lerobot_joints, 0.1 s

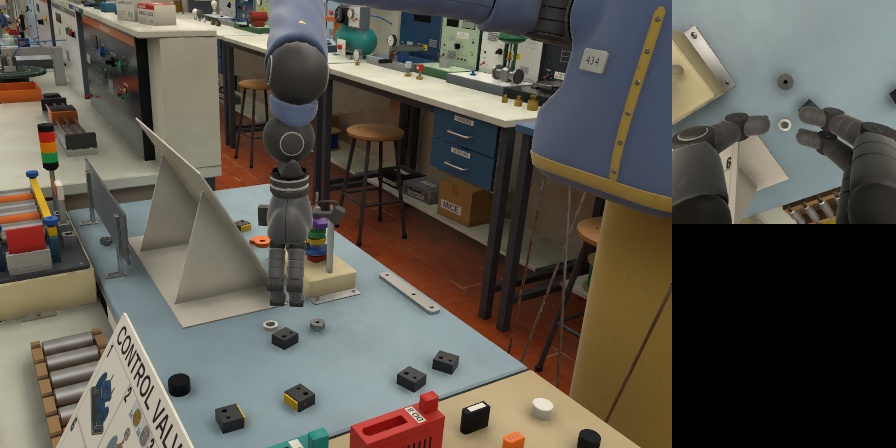R joints 100 21 -114 94 -70 9 105, 789 -57 66, -3 -1 -100, 54 84 -2, 32, tips 0 -28 159, 15 26 160, -15 26 160. Torso joints 692. Base. Camera 1208 800 567, -47 -80 -37, -87 49 3
{"j1.pos": 99.6, "j2.pos": 21.3, "j3.pos": -113.8, "j4.pos": 93.7, "j5.pos": -70.2, "j6.pos": 8.6, "j7.pos": 104.8, "grip.pos": 21, "thumb_x.pos": 0.0, "thumb_y.pos": -28.1, "thumb_z.pos": 158.7, "index_x.pos": 15.2, "index_y.pos": 26.4, "index_z.pos": 160.3, "middle_x.pos": -15.2, "middle_y.pos": 26.3, "middle_z.pos": 160.2, "t1.pos": 691.8, "forward.pos": 0.0, "left.pos": 0.0, "turn_left.pos": 0.0}

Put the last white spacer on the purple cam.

{"j1.pos": 98.7, "j2.pos": 21.8, "j3.pos": -113.4, "j4.pos": 92.8, "j5.pos": -70.0, "j6.pos": 7.3, "j7.pos": 119.5, "grip.pos": 21, "thumb_x.pos": 0.0, "thumb_y.pos": -28.2, "thumb_z.pos": 158.7, "index_x.pos": 15.2, "index_y.pos": 26.4, "index_z.pos": 160.6, "middle_x.pos": -15.2, "middle_y.pos": 26.7, "middle_z.pos": 160.3, "t1.pos": 694.6, "forward.pos": 0.0, "left.pos": 0.0, "turn_left.pos": 0.0}
